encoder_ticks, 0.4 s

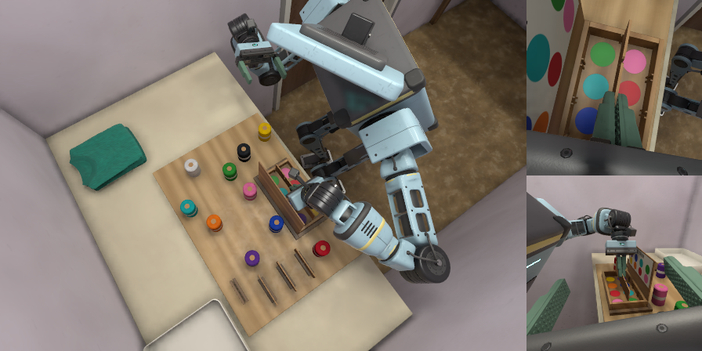R joints 67 7 -1 133 -78 85 -32, 371 -61 243, -12 99 2, 95 11 28, 110. L joints 88 85 -38 139 -71 74 -20, 371 263 90, 15 -47 -87, -95 -30 -1, 2. Torso joints 278. Base. Camera 563 514 1051, -11 -32 -94, -96 28 1
2814,2129,2041,3559,1158,3017,1683,110,3044,3017,1615,3627,1236,2889,1821,2,278,0,0,2048

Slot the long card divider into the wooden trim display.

2814,2129,2041,3559,1158,3017,1682,110,3013,3054,1600,3629,1244,2822,1777,0,278,0,0,2048
